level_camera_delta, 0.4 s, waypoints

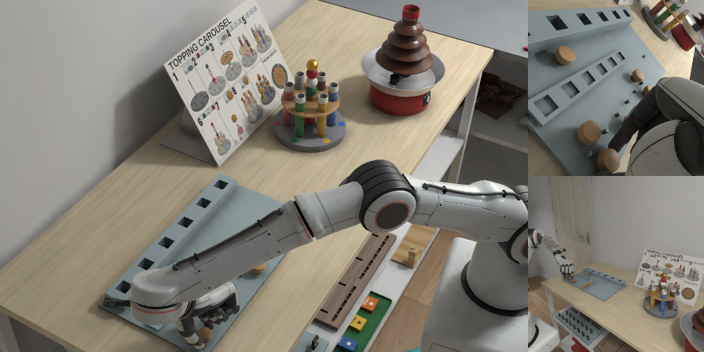R -115 1255 968, 16 99 -4, 30 -1 95, 13, tips 21 41 177, 22 90 178, 9 62 105, -14 57 94, -30 55 84. Base. Camera 1290, 0 66 76, 100 0 0

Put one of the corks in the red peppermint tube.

R500483500500500500487t500509498i500492497m500500492r500500493l501501493 B500500500
